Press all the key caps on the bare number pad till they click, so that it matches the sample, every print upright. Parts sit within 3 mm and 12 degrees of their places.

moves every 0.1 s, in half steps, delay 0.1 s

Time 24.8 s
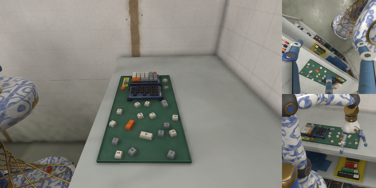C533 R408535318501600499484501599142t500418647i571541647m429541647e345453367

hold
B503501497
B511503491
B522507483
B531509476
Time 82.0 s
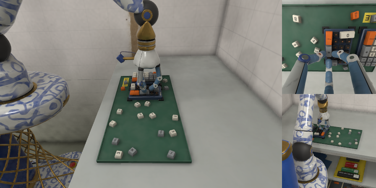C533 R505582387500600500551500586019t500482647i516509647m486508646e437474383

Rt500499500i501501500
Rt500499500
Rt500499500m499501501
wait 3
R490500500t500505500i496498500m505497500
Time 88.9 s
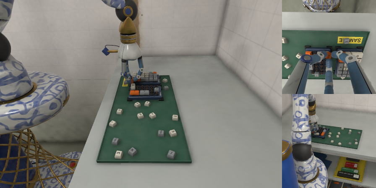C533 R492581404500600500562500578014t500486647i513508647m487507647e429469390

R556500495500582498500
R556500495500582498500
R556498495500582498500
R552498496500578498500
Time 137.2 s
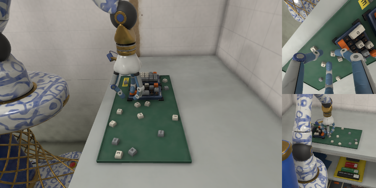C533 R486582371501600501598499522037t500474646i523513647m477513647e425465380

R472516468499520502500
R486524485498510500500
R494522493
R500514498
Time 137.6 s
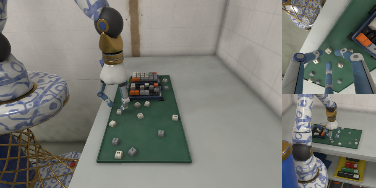C533 R481586364500600500600500508037t500474646i523513647m477513647e425465379

hold
hold
hold
R500510500t500502501i497499500m503498500
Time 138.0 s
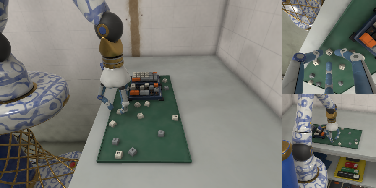C533 R481587364500600500600500508037t500474646i523513647m477513647e426466379

R500520500t500504501i495498500m505497500
R500518500t500504500
R500512500t500506500i496497500m505497500
Rt500506500i496497500m505497500
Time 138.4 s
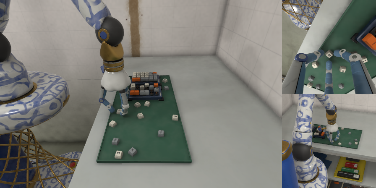C533 R481590364500600500600500508028t500477647i519511647m482511647e428467378

Rt500505500i496497500m505497500
Rt500506500i495497500m505497500
Rt500505500i495497500m505497500
Rt500503500i497499500m503498500
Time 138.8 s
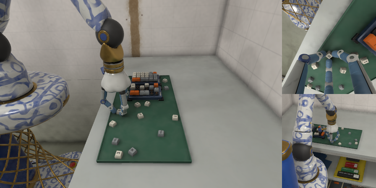C533 R481591364500600500600500508016t500484647i515508647m487508647e428467378

Rt500503498i495498497m505497497
Rm506497496
R500496500
R500490500i496498498m505497497
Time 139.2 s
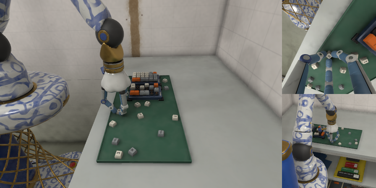C533 R481591364500600500600500508015t500484647i514508647m487507647e428467378

R500482500
R500472502
R502468501
R505470505500500502500
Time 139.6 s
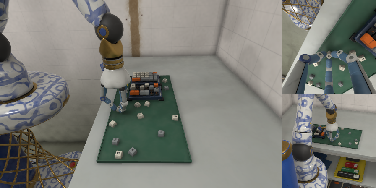C533 R481586365501600500600499508015t500484647i514508646m487507647e425465379

R514476515500498502500
R522484530500496500500
R533492545500492500500
R545498557500490500500
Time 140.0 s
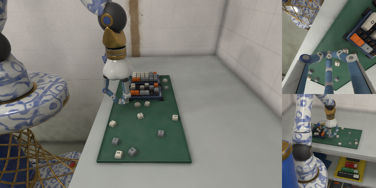C533 R485581369500600500599500511015t500484647i514508646m487507647e425465381

R550500564500490500500
R554500569500490500500
R554500569502490500500
R551502566501490498500
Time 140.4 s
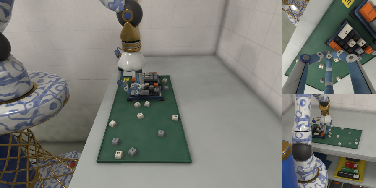C533 R496581384499600500598501519015t500484647i514508646m487507647e432470387

R542500556500492498500
R533500544500492500500
R521500526
R512500514501498498500
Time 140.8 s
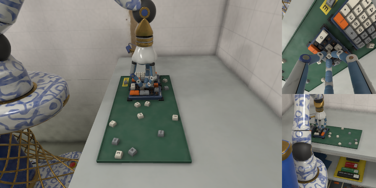C533 R504581395499600500597501524015t500484647i514508646m487507647e436475391

hold
R500500502
hold
hold
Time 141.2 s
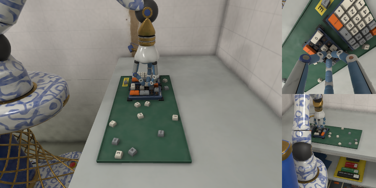C533 R505581396500600500597500525015t500484647i514508646m487507647e436475391

R500502498
R500504498
R500504500
R500504500
hold
